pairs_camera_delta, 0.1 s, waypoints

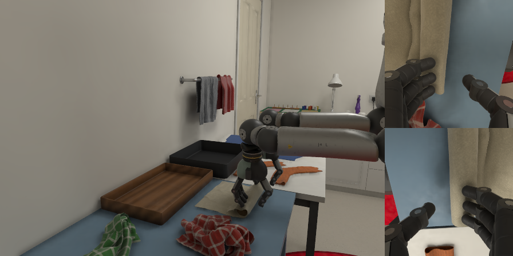R 276 200 1024, -6 100 6, -90 -8 43, 38, tips 0 -29 145, 23 27 146, 0 27 147, -23 25 145. L 193 233 863, 7 95 30, 90 7 -44, 37, tips 0 29 145, 23 -27 146, 0 -26 146, -23 -27 147. Camera 448, 0 -98 -19

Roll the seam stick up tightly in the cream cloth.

R: position x=+7 y=+3 z=-3 rotation rx=-0.3 ry=+0.0 rz=-0.4 grip=+1 thumb thumb_x=+0 thumb_y=+0 thumb_z=+0 index index_x=+0 index_y=+0 index_z=+0 middle middle_x=+0 middle_y=+1 middle_z=+0 ring ring_x=+0 ring_y=+1 ring_z=+1 | L: position x=+6 y=+2 z=-2 rotation rx=+0.0 ry=+0.0 rz=-0.1 grip=+2 thumb thumb_x=+0 thumb_y=+1 thumb_z=+0 index index_x=+0 index_y=+0 index_z=+0 middle middle_x=+0 middle_y=-1 middle_z=+1 ring ring_x=+0 ring_y=+0 ring_z=+0
